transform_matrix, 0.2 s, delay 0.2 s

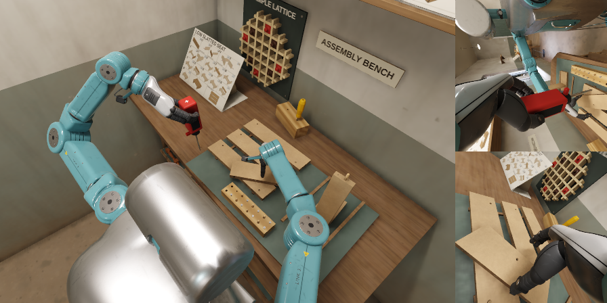R 582 172 119, -1 0 -100, 84 54 0, 93, tips 15 -7 124, 24 100 125, 7 101 125. L 358 309 452, 76 -21 -61, 27 96 0, 36, tips 17 -21 124, 23 -72 126, 7 -72 125. Base. Camera 22 -173 959, 46 45 -77, 70 -72 0
right matrix: -0.544 0.839 -0.006 0.582 0.839 0.544 0.002 0.172 0.005 -0.004 -1.000 0.119; gripper: 0.093; thumb: 0.015 -0.007 0.124; index: 0.024 0.100 0.125; middle: 0.007 0.101 0.125
left matrix: -0.589 0.267 0.763 0.358 0.164 0.964 -0.211 0.309 -0.792 0.001 -0.611 0.452; gripper: 0.036; thumb: 0.017 -0.021 0.124; index: 0.023 -0.072 0.126; middle: 0.007 -0.072 0.125
base: 0.000 0.000 0.000

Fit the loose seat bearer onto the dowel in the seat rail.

right matrix: -0.540 0.842 -0.001 0.584 0.842 0.540 0.000 0.174 0.001 -0.001 -1.000 0.094; thumb: 0.015 -0.008 0.124
left matrix: -0.588 0.268 0.763 0.358 0.164 0.964 -0.211 0.309 -0.792 0.001 -0.610 0.453; gripper: 0.020; thumb: 0.020 -0.057 0.111; index: 0.021 -0.052 0.120; middle: 0.006 -0.053 0.118
